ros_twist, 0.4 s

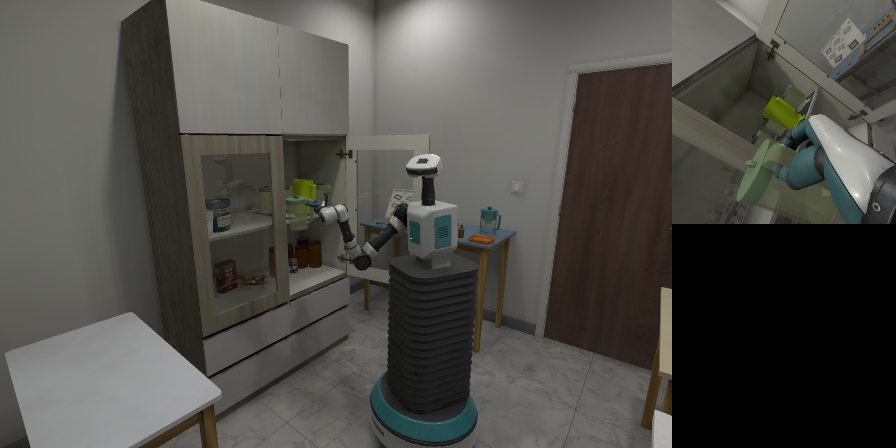R 478 -434 1242, 60 -80 8, -80 -60 0, 9, tips 13 32 124, 23 51 124, 6 60 126, -10 42 56, -22 42 51. Base. Camera 1016 1365 1558, -35 -91 -23, -93 36 -1

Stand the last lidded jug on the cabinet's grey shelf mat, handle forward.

twist: {linear: {x: 0.001, y: 0.000, z: 0.000}, angular: {x: 0.00, y: 0.00, z: 0.00}}
gripper: {position: 0.000}
thumb: {thumb_x: 0.000, thumb_y: 0.000, thumb_z: 0.000}
index: {index_x: 0.000, index_y: 0.000, index_z: 0.000}
middle: {middle_x: 0.000, middle_y: 0.000, middle_z: 0.000}
ring: {ring_x: 0.000, ring_y: 0.000, ring_z: 0.000}
little: {little_x: 0.000, little_y: 0.000, little_z: 0.000}
cmd_vel: {linear: {x: 0.068, y: -0.048}, angular: {z: -0.556}}
